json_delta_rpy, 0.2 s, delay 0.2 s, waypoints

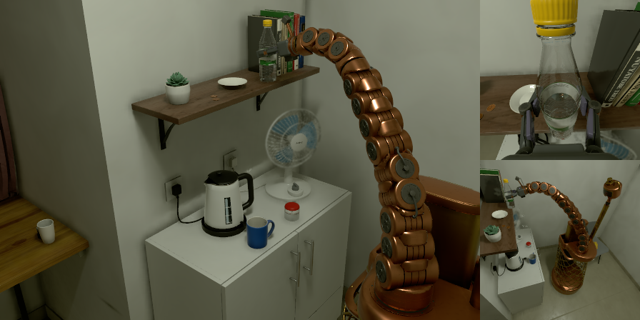R -203 -706 663, -2 -96 -29, -100 2 0, 58. Camera 1157 373 1042, -68 -60 -42, -66 75 -2

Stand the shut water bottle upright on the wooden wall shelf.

{"arm": {"position": {"x": -20.9, "y": -21.1, "z": 0.2}, "rotation": {"roll": -0.9, "pitch": -0.2, "yaw": -0.8}, "grip": 0.50}}
